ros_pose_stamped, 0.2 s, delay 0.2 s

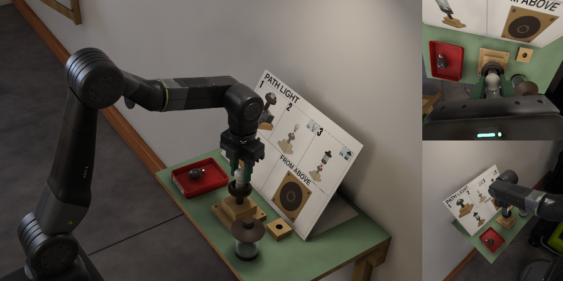R 557 -101 150, 0 0 -100, 19 -98 0, 33. Camera -167 -991 1167, 45 64 -62, 82 -58 0
pose: {position: {x: 0.5566, y: -0.1015, z: 0.1501}, orientation: {x: 0.995, y: 0.098, z: 0.000, w: 0.000}}
gripper: {position: 0.0325}

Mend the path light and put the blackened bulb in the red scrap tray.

pose: {position: {x: 0.5569, y: -0.1012, z: 0.1503}, orientation: {x: 0.995, y: 0.096, z: -0.001, w: 0.000}}
gripper: {position: 0.0475}
